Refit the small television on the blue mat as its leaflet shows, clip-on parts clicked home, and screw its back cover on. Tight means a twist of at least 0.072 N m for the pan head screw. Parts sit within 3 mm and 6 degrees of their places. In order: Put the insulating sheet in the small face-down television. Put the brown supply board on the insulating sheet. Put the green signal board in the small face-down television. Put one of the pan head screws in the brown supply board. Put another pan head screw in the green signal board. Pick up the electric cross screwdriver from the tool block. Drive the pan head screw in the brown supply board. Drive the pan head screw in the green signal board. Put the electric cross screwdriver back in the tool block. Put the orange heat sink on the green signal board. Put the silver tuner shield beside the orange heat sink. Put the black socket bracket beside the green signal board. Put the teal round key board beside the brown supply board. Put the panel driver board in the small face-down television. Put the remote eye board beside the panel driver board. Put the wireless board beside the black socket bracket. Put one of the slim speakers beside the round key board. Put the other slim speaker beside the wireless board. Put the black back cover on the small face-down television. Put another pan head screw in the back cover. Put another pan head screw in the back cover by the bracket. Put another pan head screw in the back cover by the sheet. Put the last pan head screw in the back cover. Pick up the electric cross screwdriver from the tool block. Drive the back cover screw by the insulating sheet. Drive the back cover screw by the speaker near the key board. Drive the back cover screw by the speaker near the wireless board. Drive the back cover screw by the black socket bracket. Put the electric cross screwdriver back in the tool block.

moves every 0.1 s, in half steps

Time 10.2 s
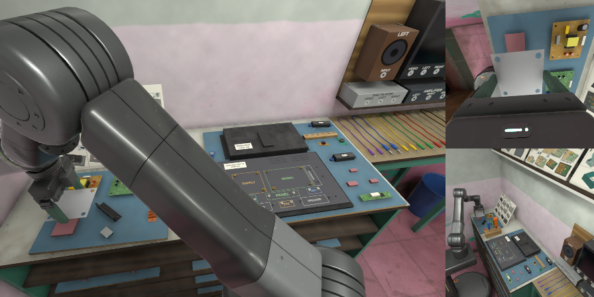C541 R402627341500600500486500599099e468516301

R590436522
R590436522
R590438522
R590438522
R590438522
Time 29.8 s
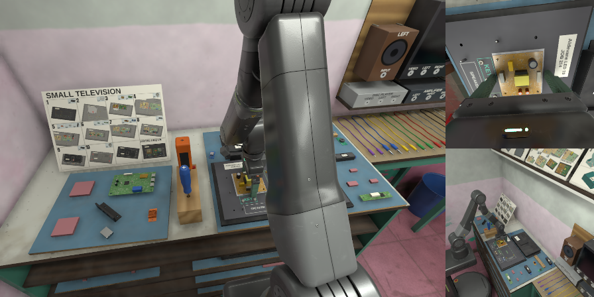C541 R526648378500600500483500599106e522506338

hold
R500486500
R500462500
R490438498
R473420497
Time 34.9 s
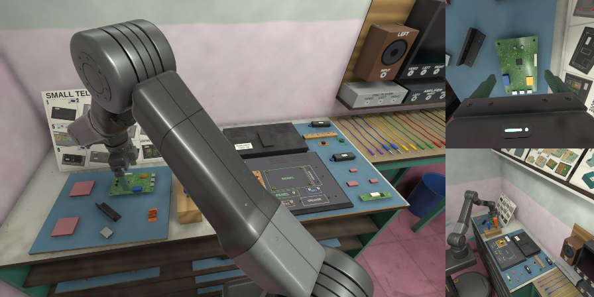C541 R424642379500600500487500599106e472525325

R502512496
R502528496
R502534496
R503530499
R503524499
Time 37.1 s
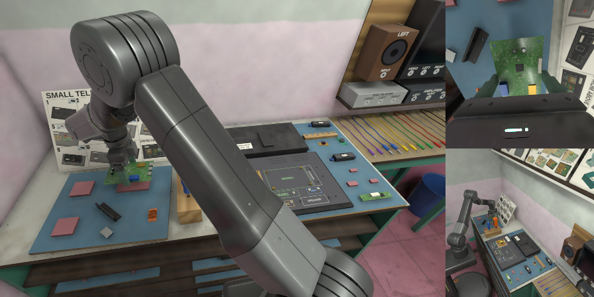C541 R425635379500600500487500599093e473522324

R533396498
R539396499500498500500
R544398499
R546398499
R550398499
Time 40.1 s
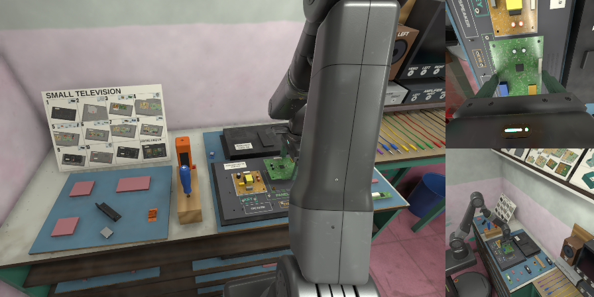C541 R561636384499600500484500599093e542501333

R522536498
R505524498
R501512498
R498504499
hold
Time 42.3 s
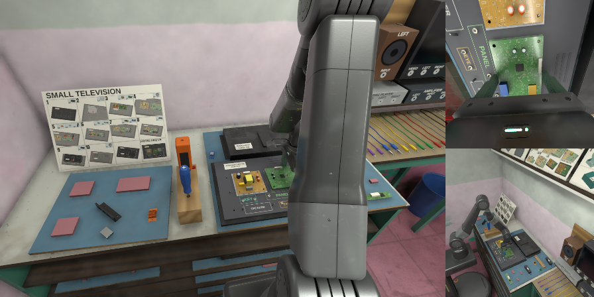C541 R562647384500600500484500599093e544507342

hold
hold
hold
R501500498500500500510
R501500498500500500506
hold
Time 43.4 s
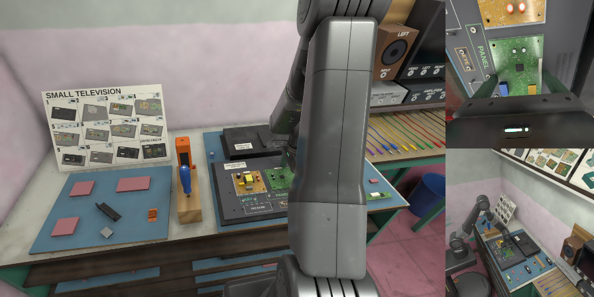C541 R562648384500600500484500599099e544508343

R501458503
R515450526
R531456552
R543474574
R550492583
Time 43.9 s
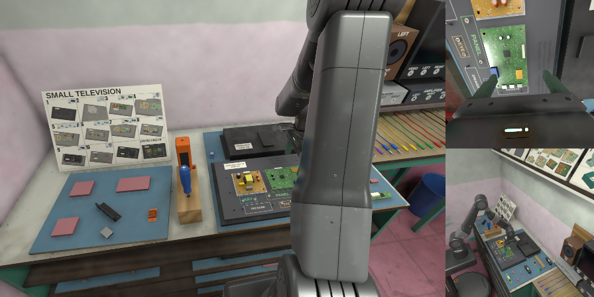C541 R568637394500600500484500599099e547506341

R553500587
R550500588
R550498588
R551498586
R551498586
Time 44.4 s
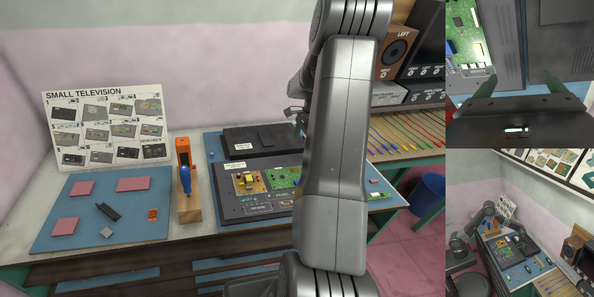C541 R581638419499600500484500599099e554519354

R550498588
R551498586
R551500586
R547502580
R539508568
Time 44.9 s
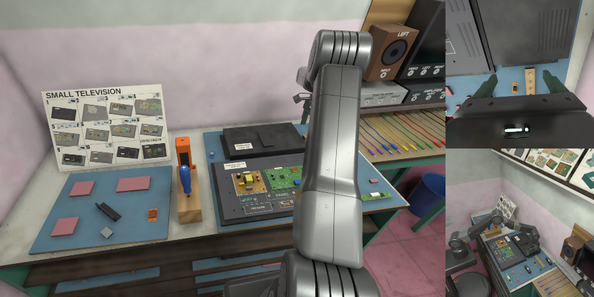C541 R595638443499600499484501599099e561538367

R523516540
R507524514
R500518500
R499512497
hold
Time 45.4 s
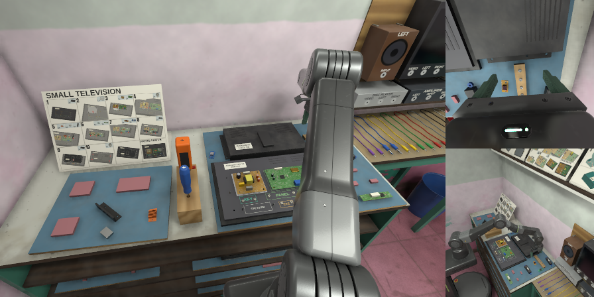C541 R598643448500600500484500599099e563547371

hold
hold
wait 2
R498498499501500498460
R498498499500500500460
R497498497500500500460
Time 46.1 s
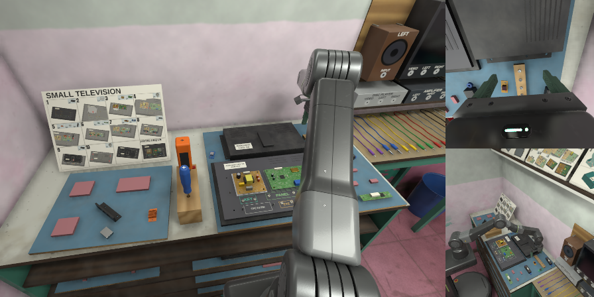C541 R598643448500600500484500599099e563547371

hold
R499498497500500500460
R498498499500500500460
R498498499500500500462
hold
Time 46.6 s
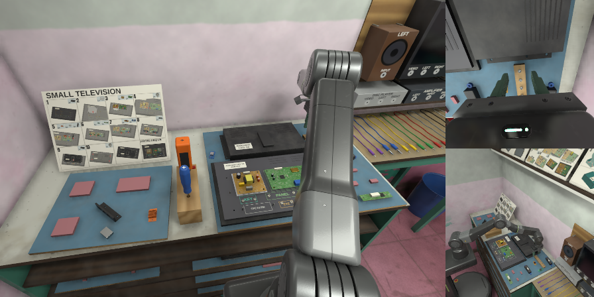C541 R598643448500600500484500599038e563547371

hold
R499498497
hold
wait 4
R497512497
R496526498
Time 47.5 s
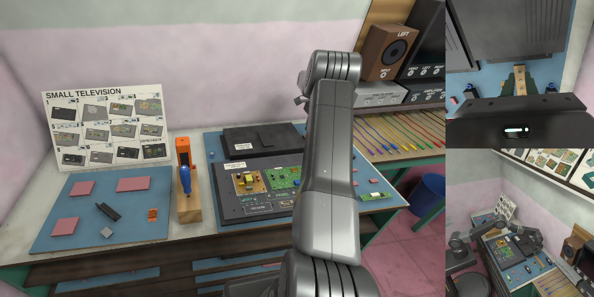C541 R598645448500600500484500599021e563547371

R496528498
R498520499
hold
hold
hold
R497498497
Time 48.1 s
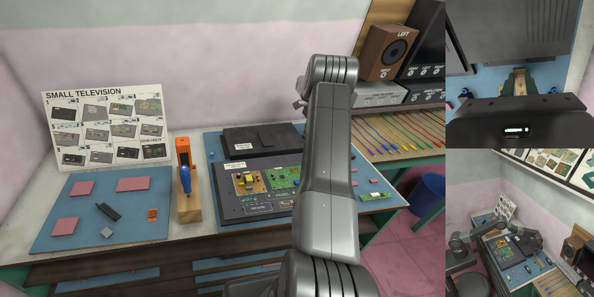C541 R598649448500600500484500599021e563550372

R499498497500500500479
hold
R499498497
hold
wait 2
R498494499
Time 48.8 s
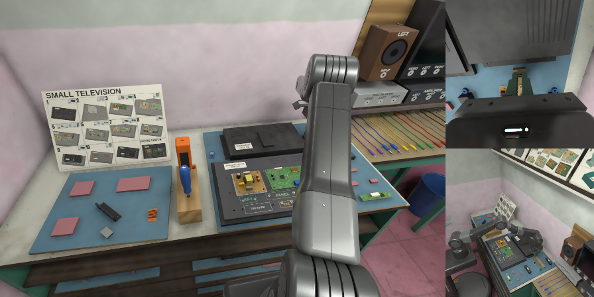C541 R598649448500600500484500599008e563550372

R498476499
R497454497
R489440485
R478442469
R457460446
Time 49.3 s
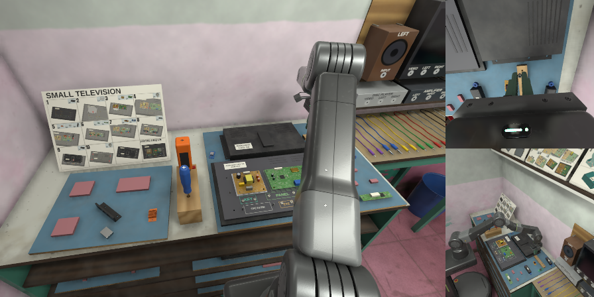C541 R596638445500600500484500599008e561540368

R440482425
R433494416
R432496413
R432498413
R432498413
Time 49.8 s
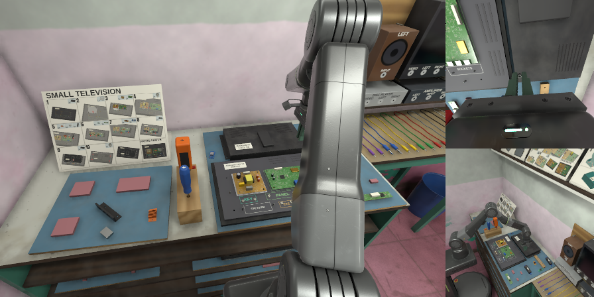C541 R579636424500600500484500599008e552520355

R434498414
R433498416
R432498413
R432498413
R432498413500500500500
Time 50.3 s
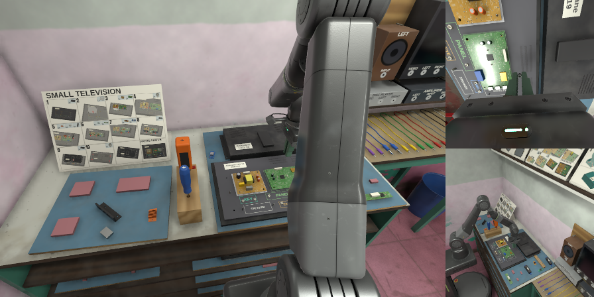C541 R561636400500600500484500599008e543507342

R434498414
R434498414
R433500416
R436500419
R444500427
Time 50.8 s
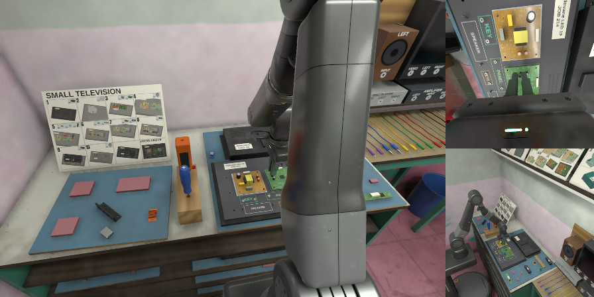C541 R544636378500600500484500599008e533499329

R460506449
R479516472
R492516488
R499512497
hold
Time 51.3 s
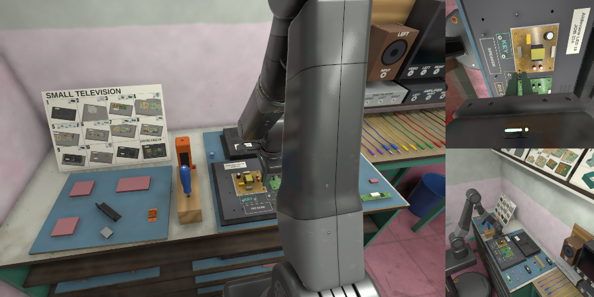C541 R538639370500600500484500599008e530498328

hold
hold
hold
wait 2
R502512496
R502524496
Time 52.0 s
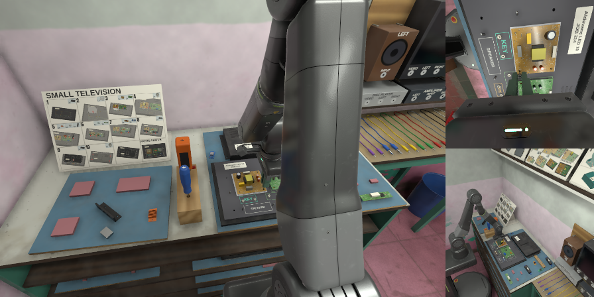C541 R538641370500600500484500599008e530499329

R501522498
R501514498
R501512498
R501512498
hold
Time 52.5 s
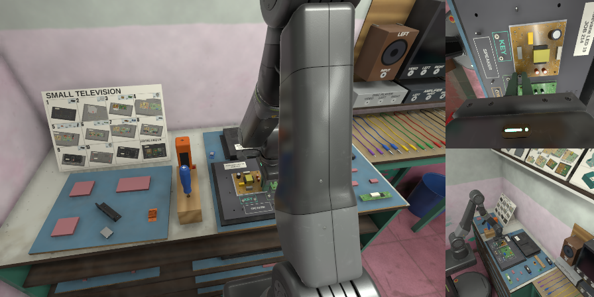C541 R539646370500600500484500599008e529502334

hold
hold
R498498499500500500513
hold
hold
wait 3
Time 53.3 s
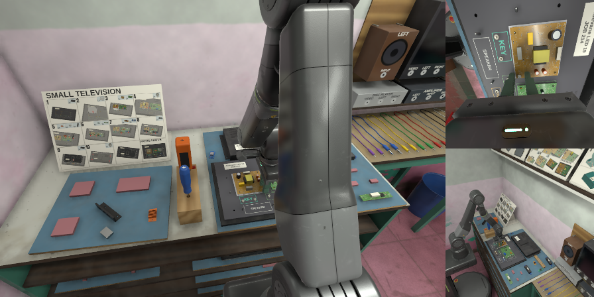C541 R538645370500600500484500599021e529502334

R503486499
R504466502
R518458518
R542466545
R561480568
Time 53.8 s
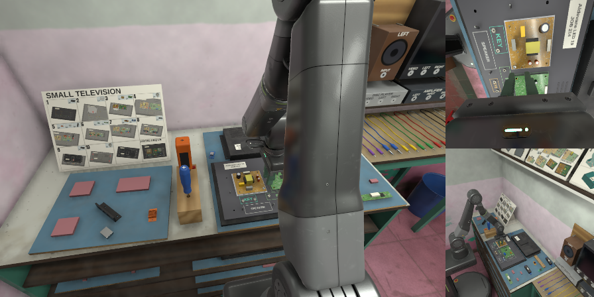C541 R543638375500600500484500599021e533499330

R568492578
R569498580
R569500578
R569500578
R569500578
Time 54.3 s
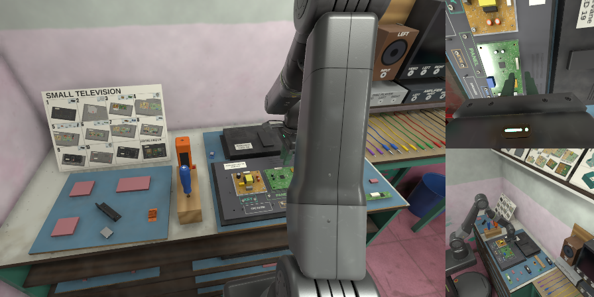C541 R561638397500600499484500599021e543507342

R569498578
R569498578
R569498578
R569498578
R569498578
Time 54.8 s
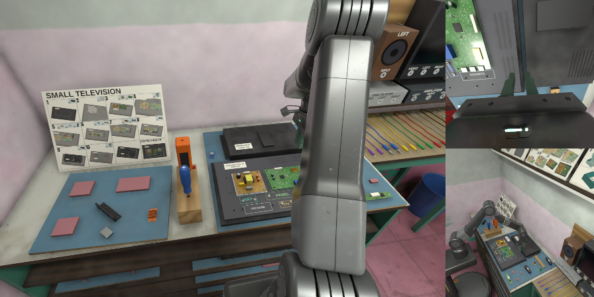C541 R579637420500600499484501599021e553519354

R568500578
R567500579
R567498579
R566500575
R562502571
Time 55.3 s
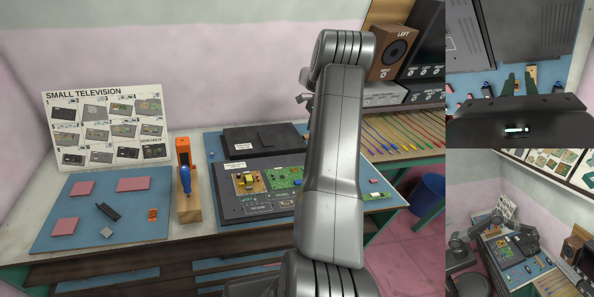C541 R598638442500600499484501599021e563538366

R545510553
R522522526
R504524506
R500516500
R499506497
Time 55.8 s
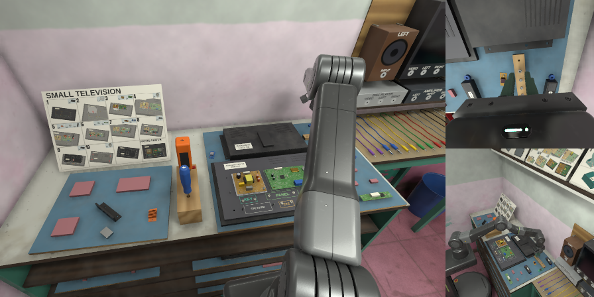C541 R604643449500600500484500599021e566550372

hold
R498498499
R498498499
hold
hold
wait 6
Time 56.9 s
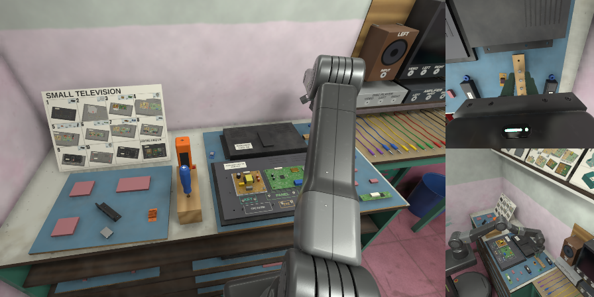C541 R604643449500600500484500599021e566550372

R499512497
R499526497
R499528497
R499520497
R499510497
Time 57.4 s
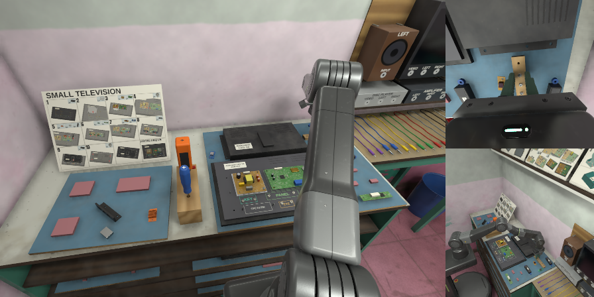C541 R604649449500600500484500599021e567553373

hold
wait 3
R496498498500500500479
hold
hold
hold
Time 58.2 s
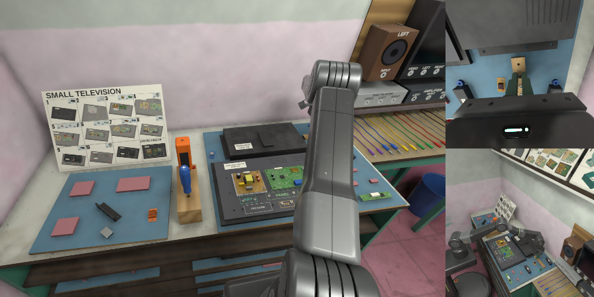C541 R604649449500600500484500599008e567553373

hold
hold
R499486497
R499464497
R495446491
R487440479
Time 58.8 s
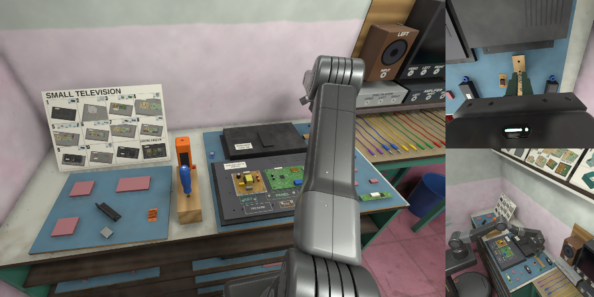C541 R604643449500600500484500599008e566549371

R469450459
R451470436
R438488420
R434496414
R434498412
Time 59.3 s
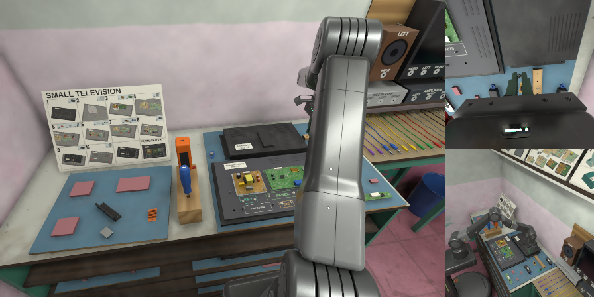C541 R591636432500600500484500599008e559528360

R434498412
R436498413
R436498415
R434498414
R434498414
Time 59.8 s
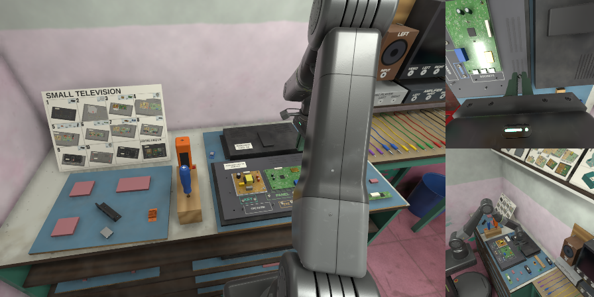C541 R574636409500600500484500599008e550512347

R434498414
R436498413
R436498413
R436498415
R437498418
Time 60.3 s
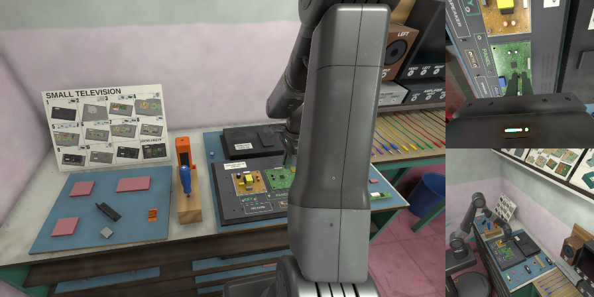C541 R557636385500600500484500599008e541502334

R440500421
R454504438
R472512463
R488516482
R496514494
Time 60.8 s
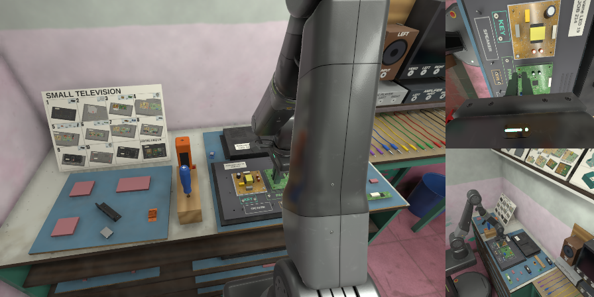C541 R547638372500600500484500599008e535498329

R499508497
hold
hold
hold
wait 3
R500512500
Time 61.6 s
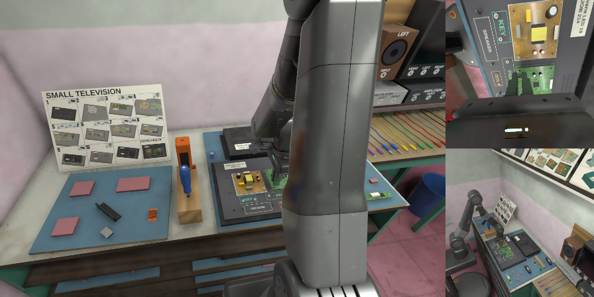C541 R547640372500600500484500599008e535499330

R500522500
R500522500
R499516497
R499512497
R501510498
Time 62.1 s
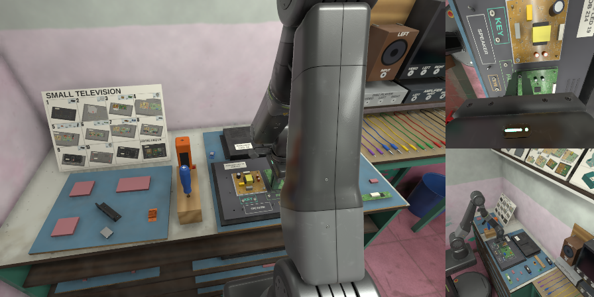C541 R547645372500600500484500599008e534502335

R501506498
hold
hold
R500498500502500501516
hold
hold
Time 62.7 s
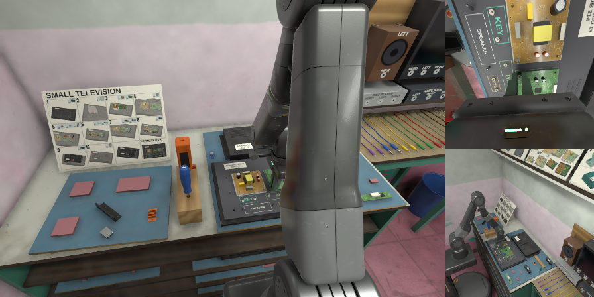C541 R547646372500600500484500599014e535502336

hold
R499496497
R499476497
R494452498
R477428499499500502500
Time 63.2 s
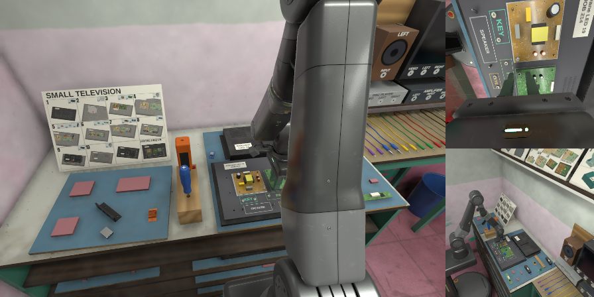C541 R547640372500600500484500599024e535499331

R458414502498500504500
R445410503500500506500
R438412503500500506500
R436414504498498506500
R436416504497498507500
